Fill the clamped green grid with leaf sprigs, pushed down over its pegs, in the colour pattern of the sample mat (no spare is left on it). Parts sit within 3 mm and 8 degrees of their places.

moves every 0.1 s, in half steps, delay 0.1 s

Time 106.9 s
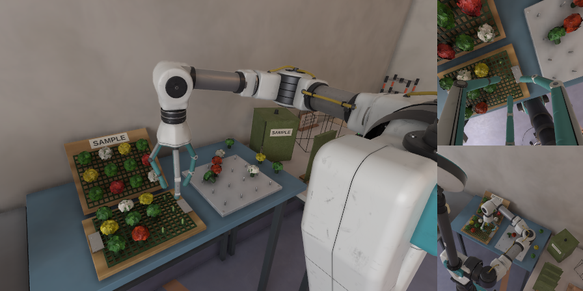C528 R480607388499600500596501473052t500468699i528516700m472516700e560543427

R608500571
R607500572
R607498572
R607498572
R608498571
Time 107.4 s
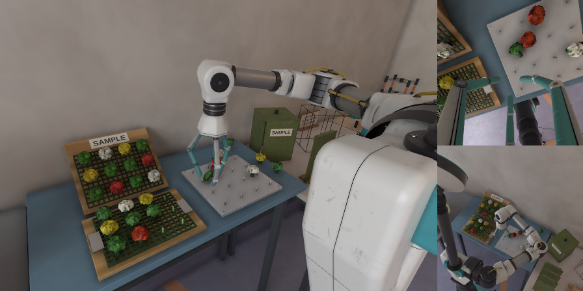C528 R506607406499600500596501473052t500468699i528516700m472516700e593544434

R608498571
R607498572
R607498572e625490479
R607498572
R607498572
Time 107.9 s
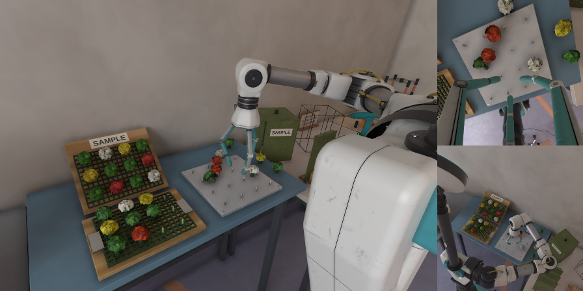C528 R530607423499600500596500473052t500468699i528516700m472516700e621543431

R607498572
R605498571
R604502570
R598506565
R581512553
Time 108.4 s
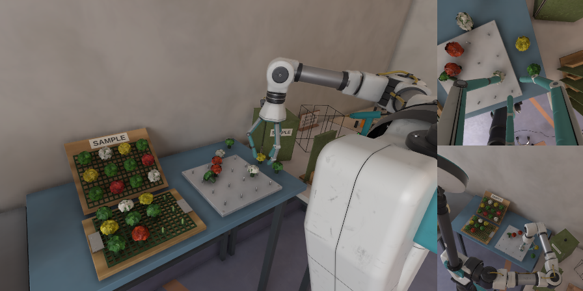C528 R553607439500600500596500473052t500468699i528516700m472516700e642542422

R561516540
R536512523
R516508512
hold
hold
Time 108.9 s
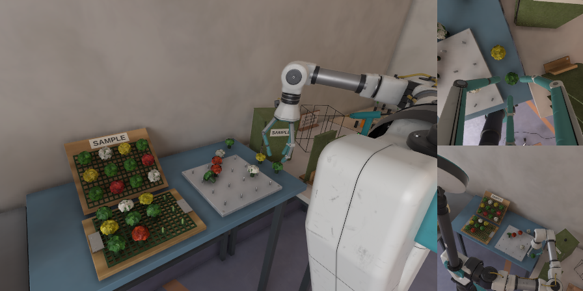C528 R564610446500600500596500473052t500468699i528516700m472516700e648542419

hold
R501506498
R503516500
R504526501
R502532501
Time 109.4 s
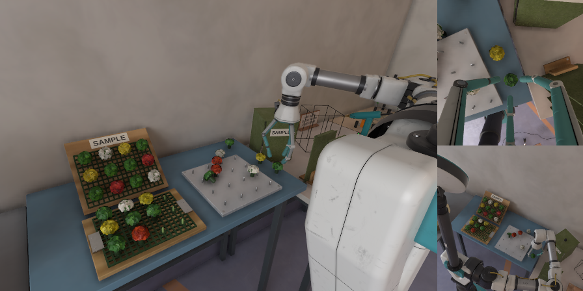C528 R564612446500600500596500473052t500468699i528516700m472516700e649542418

R500534500
R498532499t500503500i497498500m503498500
R500526497t500505500i495497500m505497500
R500518497t500505500
Rt500505500i495497500m505497500
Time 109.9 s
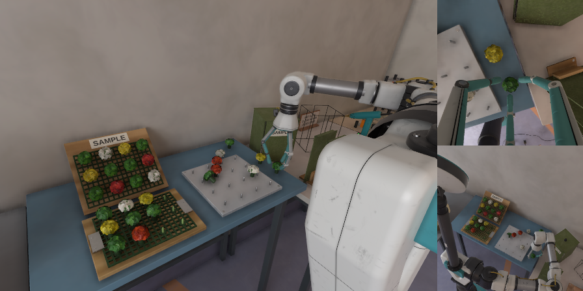C528 R565620447500600500596500473042t500473699i523514700m476514700e649544418

R500502497t500505500i495497500m505497500
Rt500505500m505497500
Rt500501500i499499500m501499500
Rt500504499i494496498m506497498
R500496497t500508497i488493496m512494496
R500486497t500510497i487492496m513493496
R500470497e504486498
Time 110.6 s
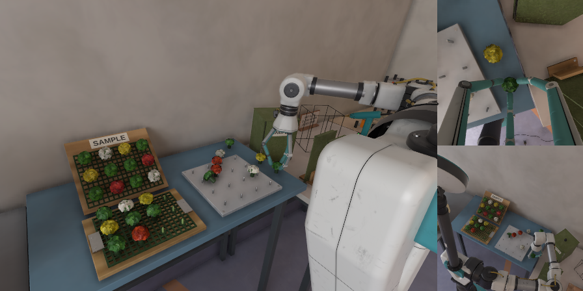C528 R565620447500600500596500473033t500477699i520512700m480512699e649545418

R500450497t500508498
R498434496i488493496
R497428495i488494496
R489430491
R471446475
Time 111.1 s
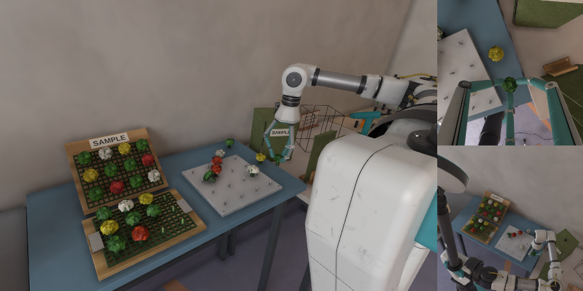C528 R565611447500600500596500473031t500478699i519511699m481511699e649541418

R450464454
R426480433
R410490418
R402496409m511492496e424502537
R399498406
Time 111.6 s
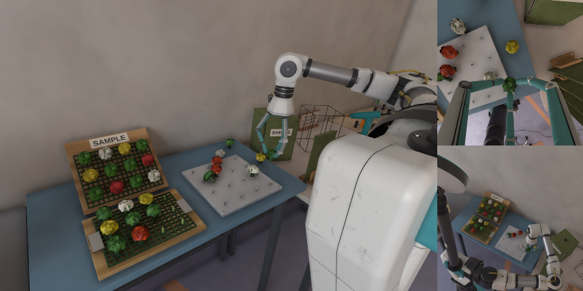C528 R553603437500600500596500473031t500478699i518511699m481511699e640541423

R397498405
R397498405i490494497m512494496
R399498406
R399498406
R399498406e381500518
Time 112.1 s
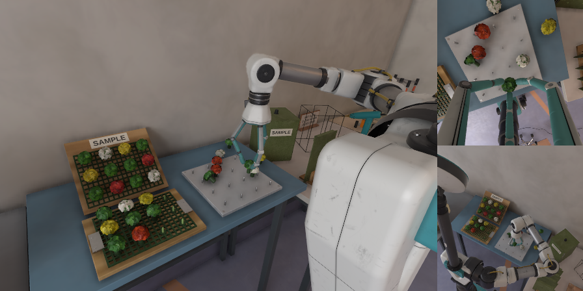C528 R531603417500600500596500473030t500478699i518511699m481510699e617542432

R398498407
R398496407m512496497
R399496406499498502500
R399498406
R399498406
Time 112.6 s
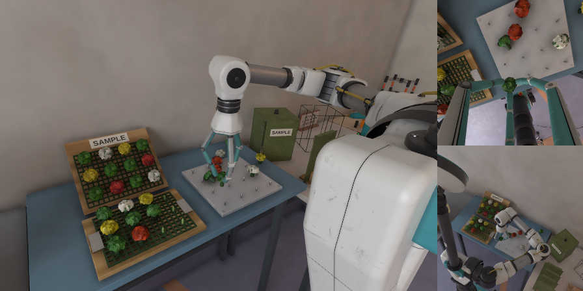C528 R507603395500600500596500473030t500478699i518510699m482511699e582542433

R399498406
R399498406
R400500407
R403502410m511493496
R415512420
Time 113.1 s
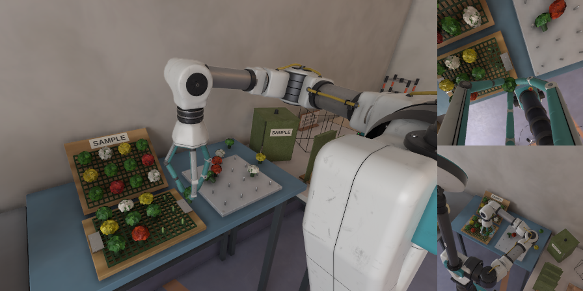C528 R487603378500600500597499474030t500479699i518510699m482511699e559542427

R431524434
R453534456
R474536475
R491528489
R497518495
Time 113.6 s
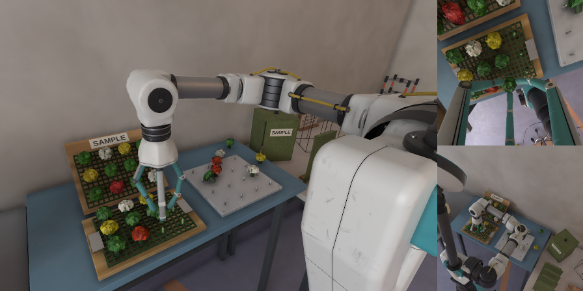C528 R472609365500600500596500474030t500478699i518510699m481510699e543545418

hold
hold
Ri489495497m511495497
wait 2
R503500500
R504504501
